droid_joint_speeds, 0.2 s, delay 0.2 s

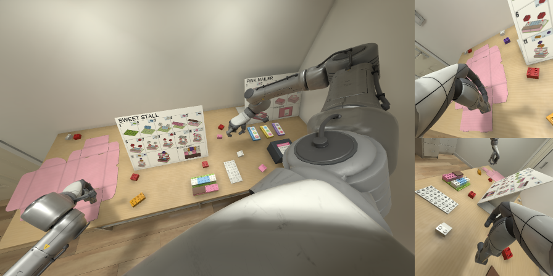R joints 52 84 -90 95 144 -38 -91, 469 -463 80, -2 3 -100, 29 96 2, 26, tips 15 21 122, 17 80 123, 7 47 80, -11 43 71. L joints 16 55 -50 124 11 -73 73, 526 276 100, -1 0 -100, -99 -11 1, 0, tips 18 -43 122, 21 -56 124, 7 -47 73, -11 -45 65. Torso joints 823. Base. Head -33 52. Camera 117 -41 734, 51 -33 -79, -54 -84 0

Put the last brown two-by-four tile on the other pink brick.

[-0.29, -0.16, 0.43, -0.51, -0.01, 0.05, 0.30, 0.75, 0.000, 0.000, 0.000, 0.000, 0.000, 0.000, 0.000, 0.000, 0.000, 0.000, 0.000, 0.000, 0.00, 0.03, 0.02, -0.02, 0.04, 0.04, -0.02, 1.00, 0.000, 0.000, 0.000, 0.000, 0.000, 0.000, 0.000, 0.000, 0.000, 0.000, 0.000, 0.000, 0.000, 0.000, 0.000, 0.00, 0.00, 0.00]
